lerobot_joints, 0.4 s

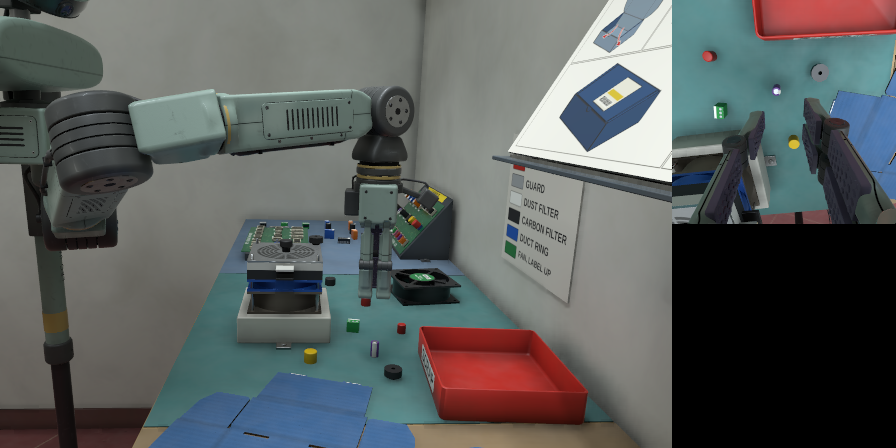R joints 69 112 -82 97 -67 95 37, 702 -147 125, 1 0 -100, -12 -99 0, 36. Torso joints 565. Base. Camera 592 -880 366, 7 98 -21, 100 -6 3
{"j1.pos": 69.3, "j2.pos": 112.2, "j3.pos": -81.6, "j4.pos": 96.8, "j5.pos": -67.3, "j6.pos": 95.0, "j7.pos": 37.1, "grip.pos": 30, "t1.pos": 565.4, "forward.pos": 0.0, "left.pos": 0.0, "turn_left.pos": 0.0}

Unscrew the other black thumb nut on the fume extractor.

{"j1.pos": 66.8, "j2.pos": 115.4, "j3.pos": -73.6, "j4.pos": 102.2, "j5.pos": -61.2, "j6.pos": 99.2, "j7.pos": 83.8, "grip.pos": 30, "t1.pos": 566.2, "forward.pos": 0.1, "left.pos": 0.0, "turn_left.pos": 0.0}
